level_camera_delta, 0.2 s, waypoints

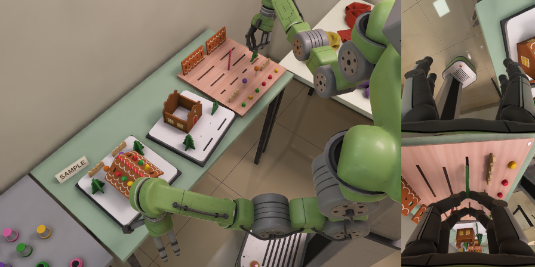R 234 999 1132, -22 94 -25, 76 0 -65, 1, tips 18 -9 146, 18 8 146, -18 5 146, -18 -6 145. L -111 964 317, 0 100 0, -43 0 90, 126, tips 18 74 147, 18 -74 147, -18 -74 147, -18 74 147. Base. Camera 1100, 0 83 56, 100 0 0

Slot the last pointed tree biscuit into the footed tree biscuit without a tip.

R472489469503511499499t500513494i500481490m500482490r500517491 L500500500500500500500 B500500500
